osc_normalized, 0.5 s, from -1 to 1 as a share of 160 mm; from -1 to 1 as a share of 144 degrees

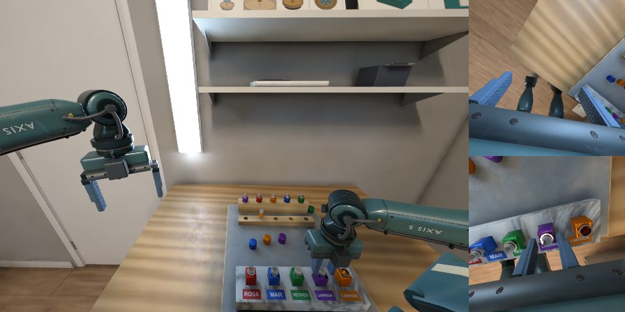R 257 -363 102, 0 0 -100, -42 -91 0, 32. L 492 62 305, 0 0 -100, 0 -100 0, 110. Base. Camera 114 -38 546, 84 -37 -40, -41 -91 0

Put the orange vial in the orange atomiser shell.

[0.490, 0.025, 0.156, 0.000, 0.000, 0.000, 0.42, 0.000, 0.000, 0.000, 0.000, 0.000, 0.000, -1.00, 0.000, 0.000, 0.000]
